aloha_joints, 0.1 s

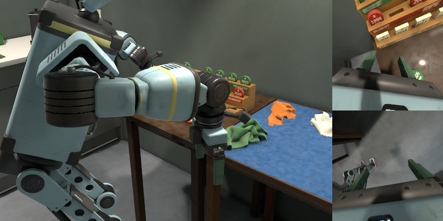R joints 62 105 -42 120 -81 80 -161, 336 -507 957, 0 0 -100, 0 -100 0, 110. L joints 113 79 -113 135 31 -75 -114, 439 395 865, 55 28 -78, 1 -94 -34, 62. Torso joints 413. Base. Camera 63 -1168 1442, 22 88 -42, 96 -26 -4
[1.976, 1.371, -1.971, 2.363, 0.537, -1.305, -1.989, 0.56, 1.081, 1.839, -0.727, 2.087, -1.421, 1.394, -2.808, 1.00, 0.413, 0.000, 0.000, 0.000]

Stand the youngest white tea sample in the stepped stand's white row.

[2.022, 1.337, -1.950, 2.358, 0.809, -1.375, -2.240, 0.56, 1.081, 1.839, -0.727, 2.087, -1.421, 1.394, -2.808, 1.00, 0.413, 0.000, 0.000, 0.000]
